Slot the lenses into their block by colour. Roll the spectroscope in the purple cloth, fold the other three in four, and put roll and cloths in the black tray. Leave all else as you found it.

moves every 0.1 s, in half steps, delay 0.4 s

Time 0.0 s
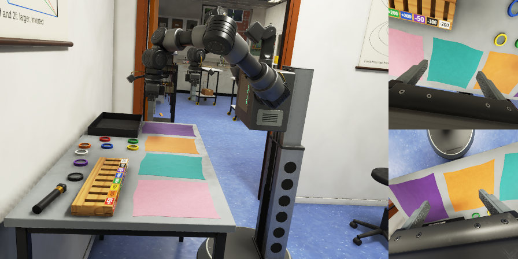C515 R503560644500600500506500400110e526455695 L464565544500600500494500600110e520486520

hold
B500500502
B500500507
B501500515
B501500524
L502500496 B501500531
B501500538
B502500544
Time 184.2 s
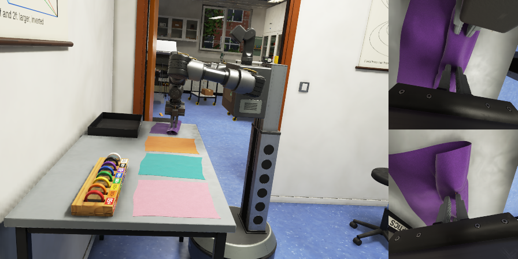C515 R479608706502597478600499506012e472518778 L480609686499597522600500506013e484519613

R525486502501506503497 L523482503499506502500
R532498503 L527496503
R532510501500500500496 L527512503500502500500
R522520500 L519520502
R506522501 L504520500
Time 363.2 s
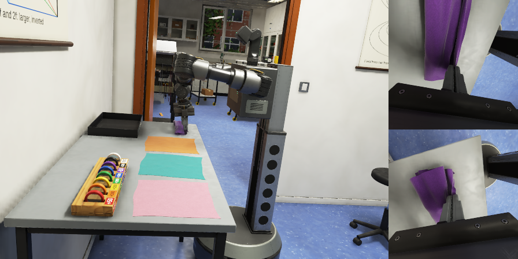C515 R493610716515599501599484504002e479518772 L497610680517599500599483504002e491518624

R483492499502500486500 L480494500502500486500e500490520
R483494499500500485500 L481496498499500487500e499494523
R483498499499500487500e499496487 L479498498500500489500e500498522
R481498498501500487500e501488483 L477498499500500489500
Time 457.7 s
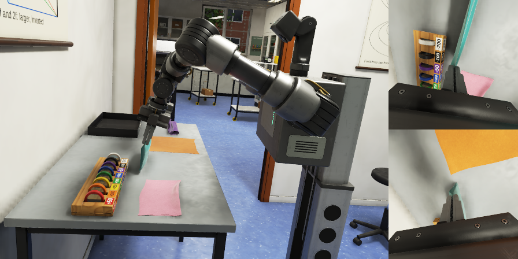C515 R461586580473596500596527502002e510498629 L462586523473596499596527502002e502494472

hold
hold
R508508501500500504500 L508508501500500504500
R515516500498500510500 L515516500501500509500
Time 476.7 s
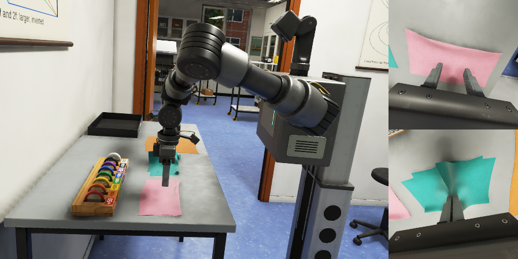C515 R481604552500600500497501600002e500502602 L486603480500600500505500400048e504500431

R500522500
R500522500
R500520500
R500518500
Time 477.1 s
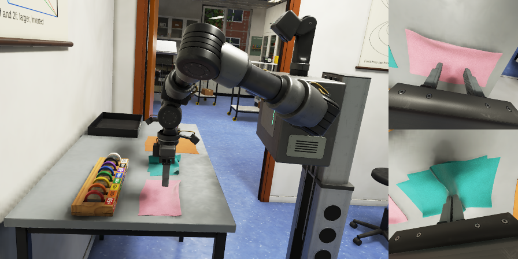C515 R481608552500600500497500600002e499506602 L486603480500600500505500400048e504500431

R502512501
hold
hold
hold
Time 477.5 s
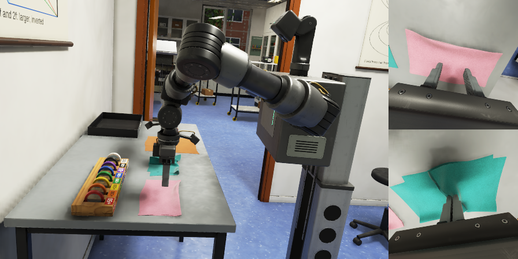C515 R481613552500600500497500600002e498509600 L486603480500600500505500400048e504500431

hold
R500500500
R500504500
R500508500
R500508500
R500506500
hold
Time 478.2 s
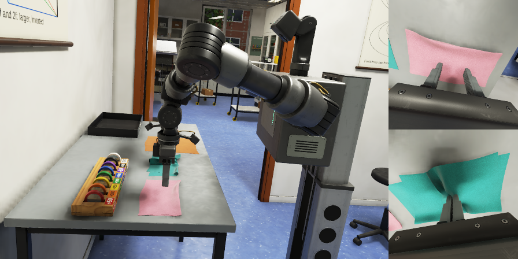C515 R481614552500600500497500600002e498510600 L486603480500600500505500400048e504500431

R500504500500500500510
R500502500500500500507
hold
hold
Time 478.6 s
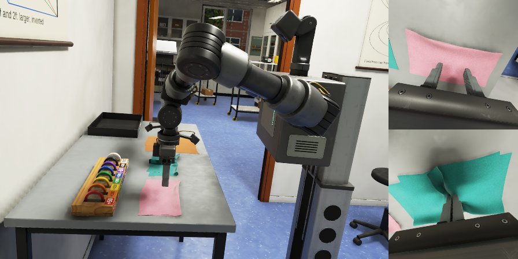C515 R481615552500600500497500600002e497511600 L486603480500600500505500400048e504500431

R500502500500500500507
hold
hold
hold
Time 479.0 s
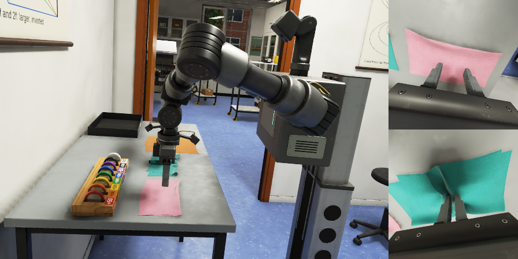C515 R481615552500600500497500600010e497511600 L486603480500600500505500400048e504500431

R502502501500500500509
hold
R500502500500500500509
hold
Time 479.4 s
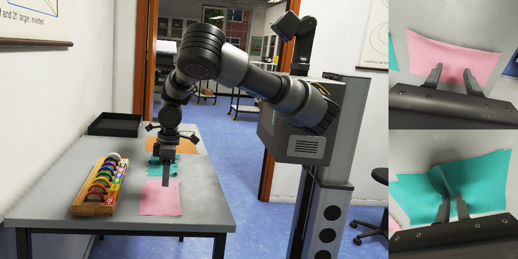C515 R481615552500600500497500600017e497511600 L486603480500600500505500400048e504500431

R500502500500500500509
hold
R500502500500500500509
hold
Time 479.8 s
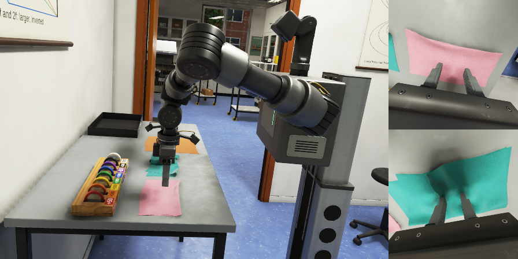C515 R481615552500600500497500600034e497511600 L486603480500600500505500400048e504500431

R500504500500500500508
hold
R501502498500500500510
hold
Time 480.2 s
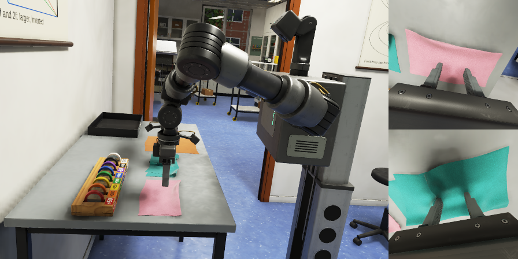C515 R481615552500600500497500600051e497511600 L486603480500600500505500400048e504500431

hold
hold
hold
hold
